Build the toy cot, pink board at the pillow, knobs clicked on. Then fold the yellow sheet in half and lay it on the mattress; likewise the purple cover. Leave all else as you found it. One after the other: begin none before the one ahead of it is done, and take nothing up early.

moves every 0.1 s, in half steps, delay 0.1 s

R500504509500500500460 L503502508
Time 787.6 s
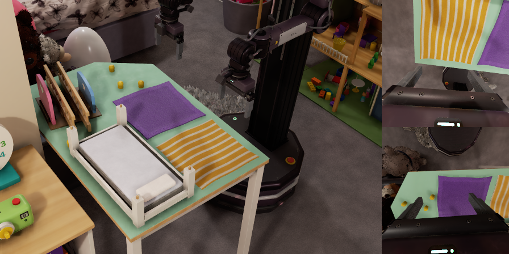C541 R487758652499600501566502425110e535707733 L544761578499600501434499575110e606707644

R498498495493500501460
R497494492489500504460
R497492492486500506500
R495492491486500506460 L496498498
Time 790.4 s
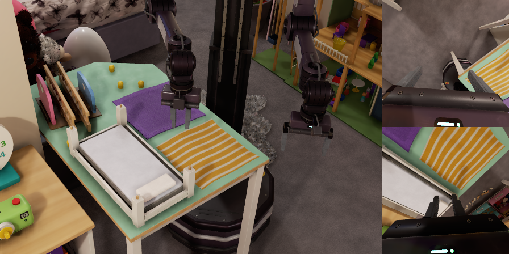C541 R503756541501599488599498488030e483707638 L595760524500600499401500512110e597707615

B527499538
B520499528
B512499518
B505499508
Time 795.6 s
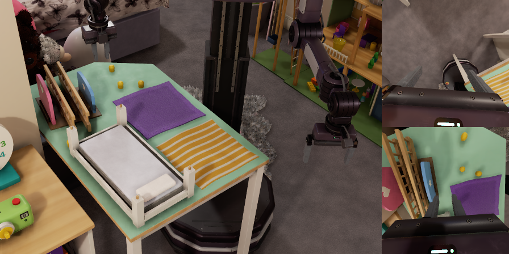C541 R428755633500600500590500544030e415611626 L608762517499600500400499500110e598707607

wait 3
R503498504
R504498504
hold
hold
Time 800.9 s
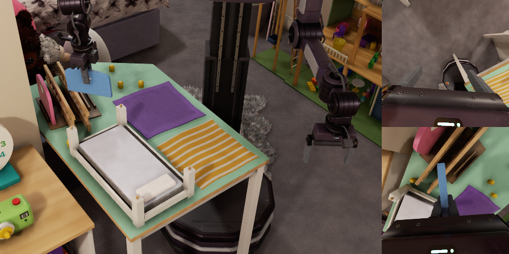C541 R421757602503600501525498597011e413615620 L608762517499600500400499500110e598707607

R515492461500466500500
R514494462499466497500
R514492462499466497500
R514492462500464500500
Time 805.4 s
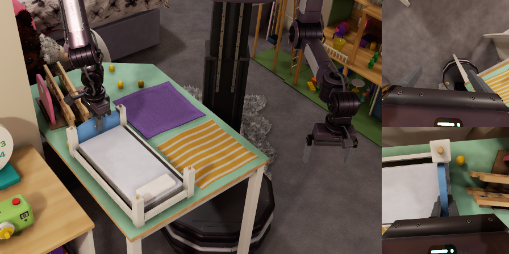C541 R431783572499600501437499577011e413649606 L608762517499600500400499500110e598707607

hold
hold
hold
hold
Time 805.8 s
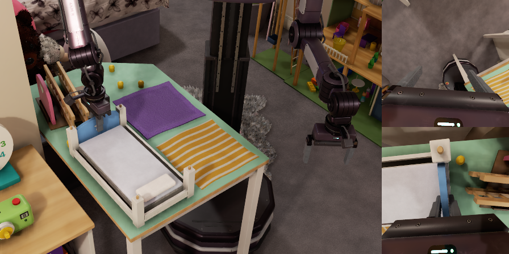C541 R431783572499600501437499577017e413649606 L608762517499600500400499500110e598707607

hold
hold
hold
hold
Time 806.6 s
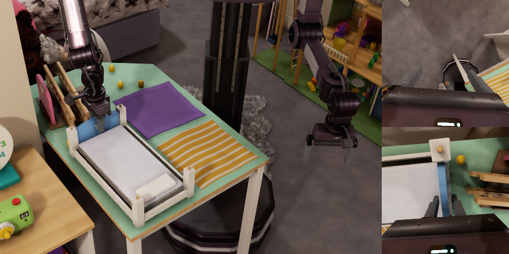C541 R431784572499600501437499577030e413649606 L608762517499600500400499500110e598707607

R502454501
R498434504498502499500
R498428508498506499500
R495444515500514500500
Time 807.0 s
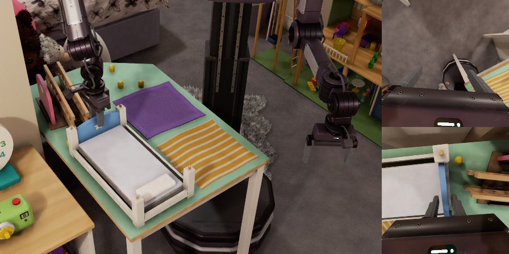C541 R431775572500600500437500578030e411642608 L608762517499600500400499500110e598707607

R491468522500520500500
R488488525500524500500
R488498525500524500500
R484502528500526500500
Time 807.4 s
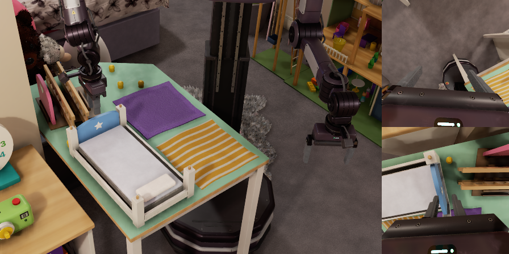C541 R429767576500600500449500586030e411633611 L608762517499600500400499500110e598707607

R484504532500530500500
R482504536500534500500
R481502539500536500500
R481502539500536500500
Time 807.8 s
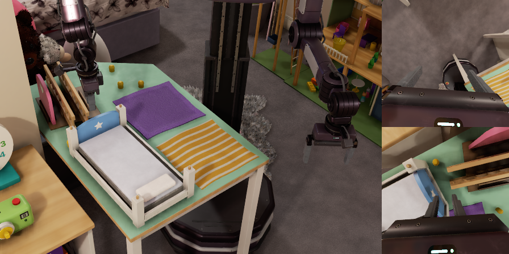C541 R425768582500600500470500595030e411630612 L608762517499600500400499500110e598707607

R480504537500536500500
R480504537499536502500
R481504538499536502500
R481502538500536500500
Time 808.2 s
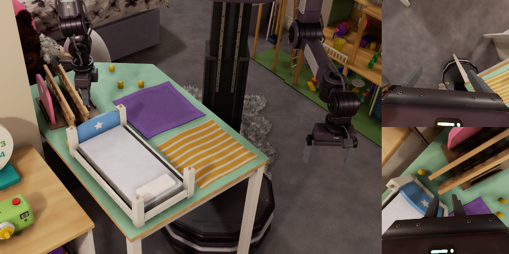C541 R420769590499600500497500600030e411627613 L608762517499600500400499500110e598707607

R479502539500536500500
R479504539500534500500
R481504538500534500500e500500509
R481502538500536500500
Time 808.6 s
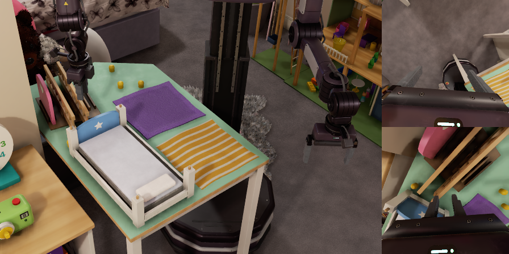C541 R415770599500600500525500597030e411626613 L608762517499600500400499500110e598707607

R481502535498536499500
R481504539500536500500
R481504538500536500500
R481502538500536500500
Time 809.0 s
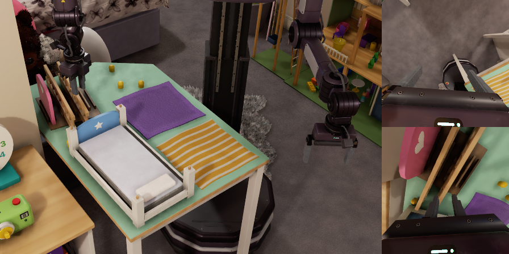C541 R411771607500600500551500586030e411626615 L608762517499600500400499500110e598707607

R481502538500534500500
R481504538499534502500
R481504538499536502500
R481502535500534500500
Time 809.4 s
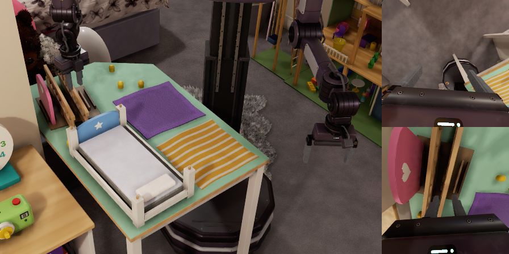C541 R406772614500600500570500572030e411627615 L608762517499600500400499500110e598707607

R484502532500532500500
R487502527500524500500
R493500519500516500500
R496498512500508500500
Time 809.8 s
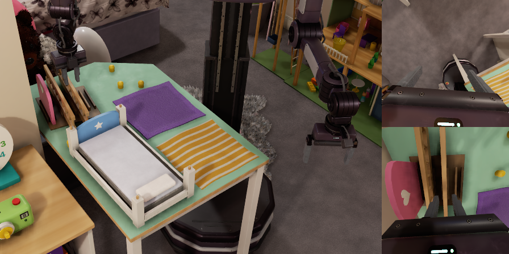C541 R402773621500600500586500551030e411628614 L608762517499600500400499500110e598707607

hold
hold
hold
R502514501
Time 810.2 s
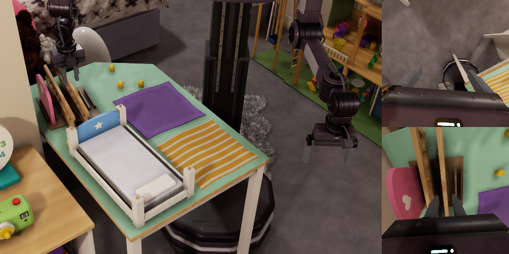C541 R401773623500600500588500547030e411628614 L608762517499600500400499500110e598707607

R502532501
R502546501
R502552501499502502500
R502546501
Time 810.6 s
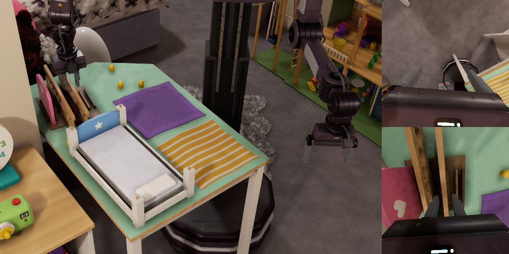C541 R401781622500600500588500547030e411635613 L608762517499600500400499500110e598707607

R501532503
R501514503
hold
R502498501
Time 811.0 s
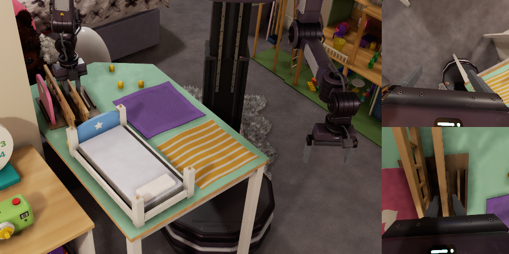C541 R401787622499600500588500547030e411643612 L608762517499600500400499500110e598707607

R502498501500500500470
hold
hold
hold
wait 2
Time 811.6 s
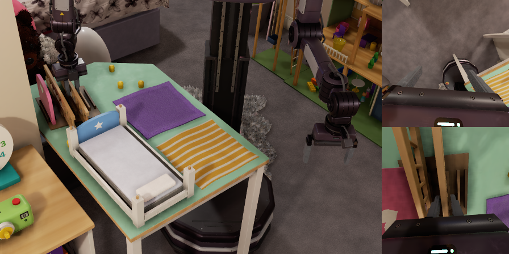C541 R401787622500600500588500547016e411643612 L608762517499600500400499500110e598707607

hold
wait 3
R502480501
R504456500
R508432497
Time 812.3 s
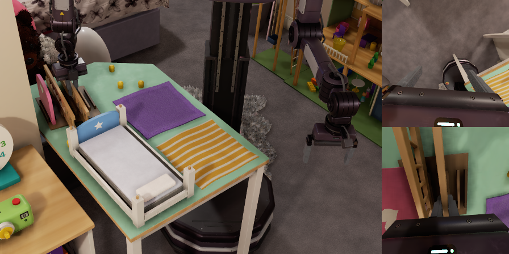C541 R401787622500600500588500547011e411641612 L608762517499600500400499500110e598707607

R513414491
R523406480498498499500
R534408472
R545418462500496500500e517420524
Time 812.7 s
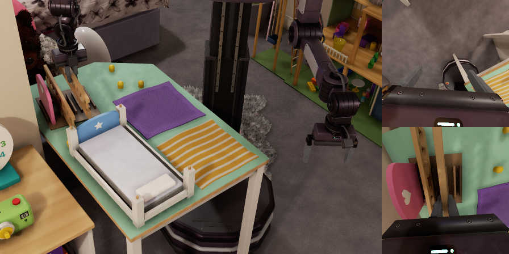C541 R404768620499600500588501547011e411623615 L608762517499600500400499500110e598707607

R554432453500494500500
R564452442498496499500
R570468439499496497500
R573482433499494497500
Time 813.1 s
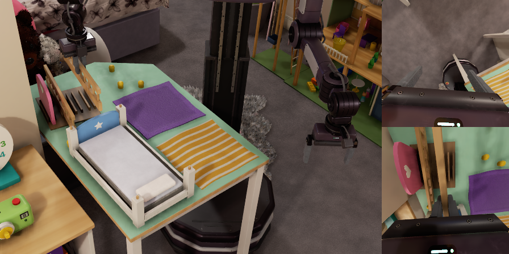C541 R414754611499600500587501550011e415609619 L608762517499600500400499500110e598707607

R576490432498494499500
R577494433498494499500
R576496432498494499500
R576496432498494499500
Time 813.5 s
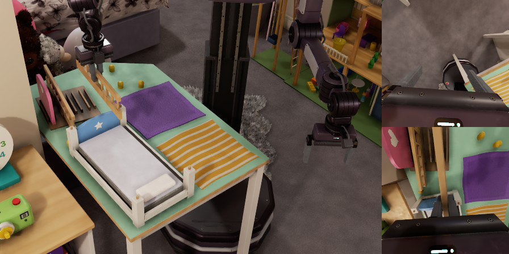C541 R432751594500600499584500554011e414611619 L608762517499600500400499500110e598707607

R577494431498494499500
R577494431
R577496433498496499500
R577496433498494499500
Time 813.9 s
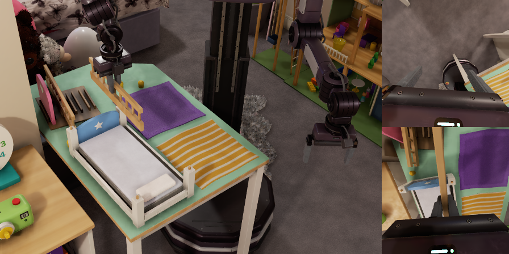C541 R448750578501600498582500557011e411624614 L608762517499600500400499500110e598707607

R576496432500494500500
R576496432500494500500
R575496434498494499500
R569502441498494499500
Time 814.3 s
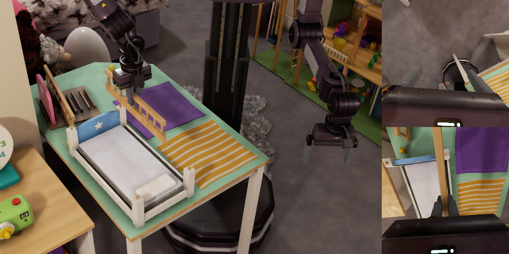C541 R463750565501600498580500560011e412644604 L608762517499600500400499500110e598707607

R561510450e533564438
R541520467500498500500
R519524485
R507516499
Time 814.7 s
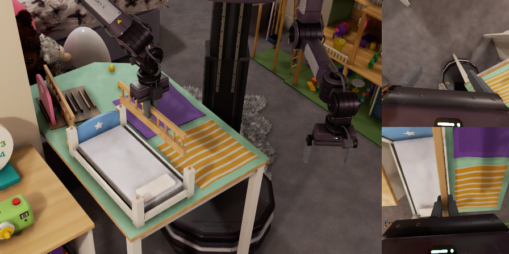C541 R477751552502600498578500563011e418658592 L608762517499600500400499500110e598707607

hold
R501498503
hold
R502500501
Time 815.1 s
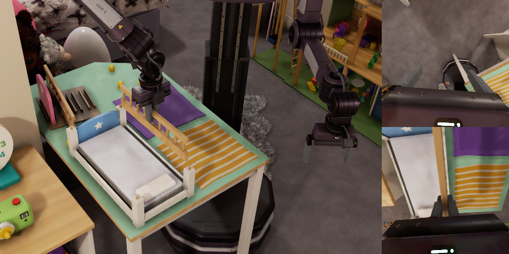C541 R478755551502600498577500563011e419659591 L608762517499600500400499500110e598707607

R502510501
R501518503
R501520503
R500518504
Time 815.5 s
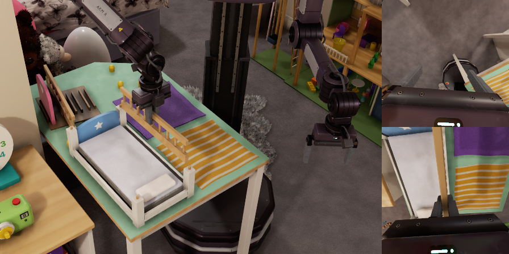C541 R478757551502600498577500563011e419660591 L608762517499600500400499500110e598707607

R499510506
R496504507
R497500505
R499500506
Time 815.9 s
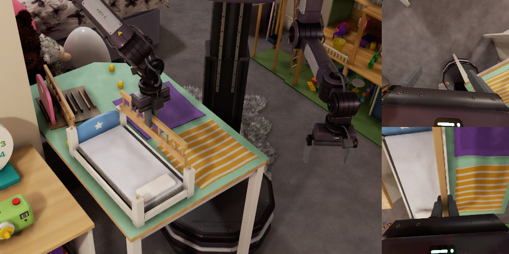C541 R478760551502600498577500563011e420661592 L608762517499600500400499500110e598707607

R500502504501498503500
R501506503503498504500
R500510500503500504500
R502514501503500504500
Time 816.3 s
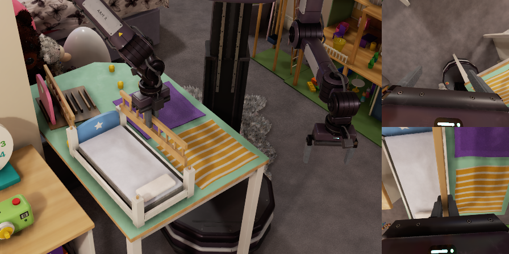C541 R478761552501600499577500564011e420662591 L608762517499600500400499500110e598707607

R502520501
R502528501
R502538501
R502548501500500500500
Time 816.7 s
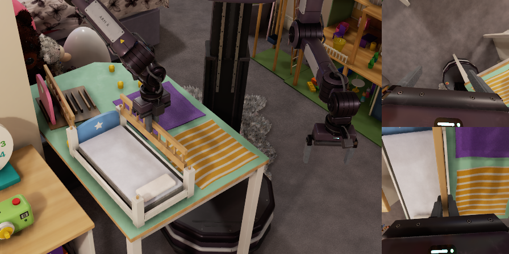C541 R478765551499600500577500564011e422665590 L608762517499600500400499500110e598707607

R502552501
R502548501
R502540501
R501534503
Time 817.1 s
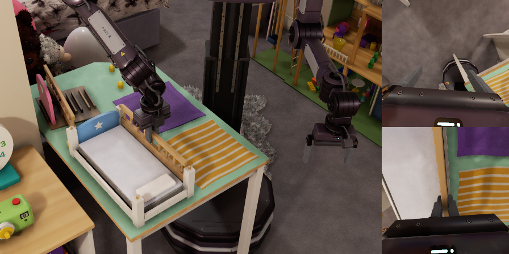C541 R478777551499600500577500564011e425670589 L608762517499600500400499500110e598707607

R499528502
R501520503
R502510501
hold
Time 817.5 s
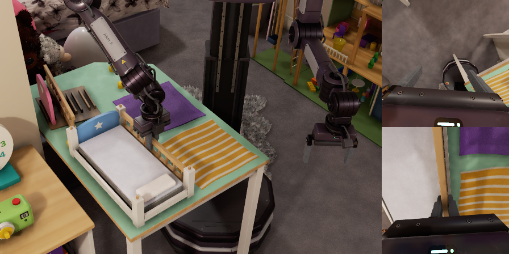C541 R478784551499600500577500564011e427673589 L608762517499600500400499500110e598707607

hold
hold
R502506501500500500519
R502502501
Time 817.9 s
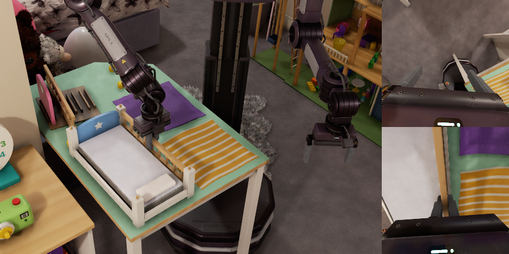C541 R478784551499600500577500564011e427673589 L608762517499600500400499500110e598707607

hold
hold
hold
R501500503
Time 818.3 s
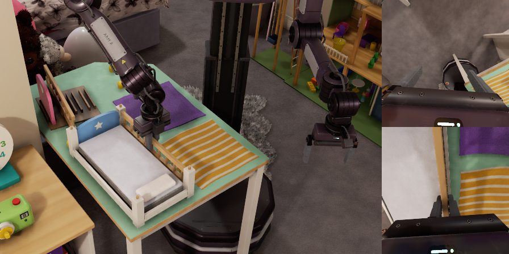C541 R478784551499600500577500564021e427673589 L608762517499600500400499500110e598707607

hold
hold
hold
hold
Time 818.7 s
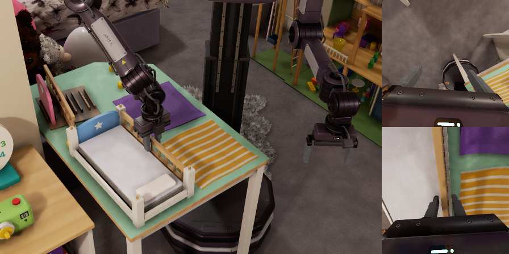C541 R478784551499600500577500564030e427673589 L608762517499600500400499500110e598707607

hold
hold
hold
R502480501
R501456503
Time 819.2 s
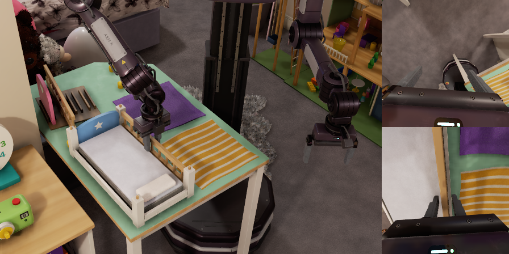C541 R478784551499600500577500564030e427673589 L608762517499600500400499500110e598707607

R496432504
R488418510
R472424520500502500500
R452442534500504500500
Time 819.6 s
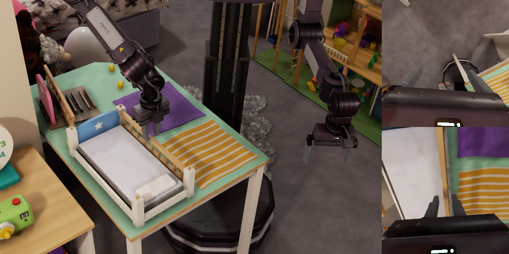C541 R477770552499600500577501564030e422666591 L608762517499600500400499500110e598707607

R431464546501504498500
R419484551501504498500
R414494553500506500500
R413496555500506500500
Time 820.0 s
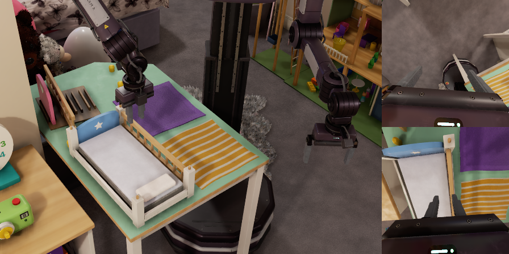C541 R462762561500600500579500561030e414651601 L608762517499600500400499500110e598707607

R414496556500504500500
R415496554500504500500
R414496553500506500500
R413498555499506502500
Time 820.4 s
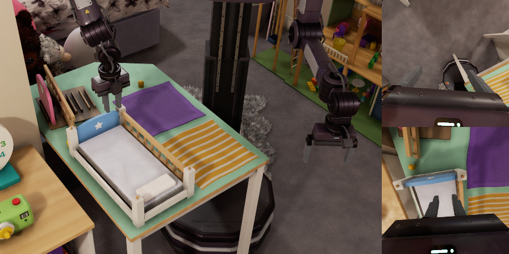C541 R443761572500600500581500558030e411634610 L608762517499600500400499500110e598707607

R413498555499506502500
R415496554500504500500e504460520
R415496554500504500500
R414496553500506500500
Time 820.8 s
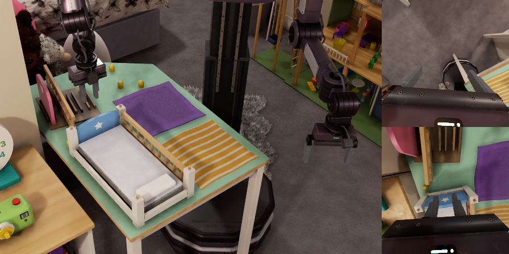C541 R423761584500600500584500555030e411623614 L608762517499600500400499500110e598707607

R414496558500506500500
R414496556500506500500
R414496556
R415496554499504502500
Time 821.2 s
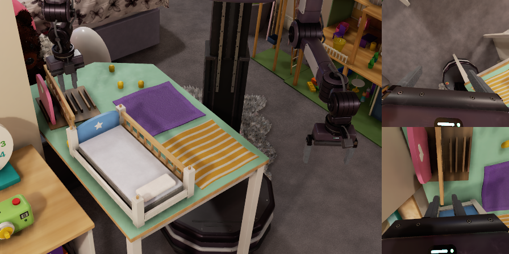C541 R406760595500600500586500552030e412618616 L608762517499600500400499500110e598707607

R419496551499506502500
R425498548500506500500
R441498538
R463498526
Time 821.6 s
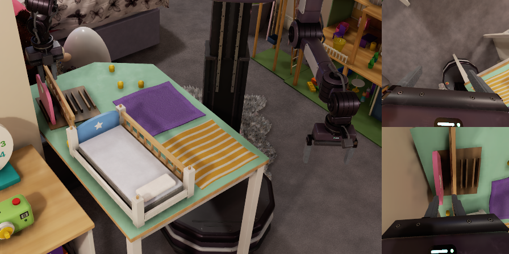C541 R387760606500600500588500548030e412619615 L608762517499600500400499500110e598707607

R482498514499502502500
R496498504
hold
hold
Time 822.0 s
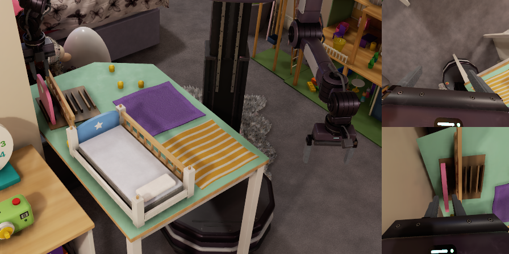C541 R379760610500600500588500547030e412620615 L608762517499600500400499500110e598707607

R504520502
R503544504
R503562504
R501570503
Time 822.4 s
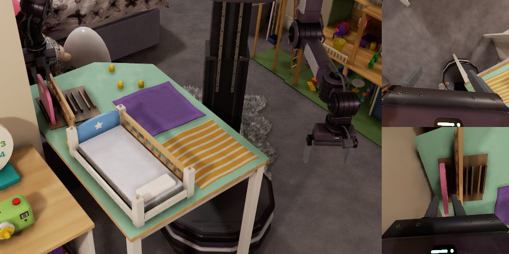C541 R379767611500600500588500547030e411625614 L608762517499600500400499500110e598707607

R502562501
R502546501
R503522504
R503504504
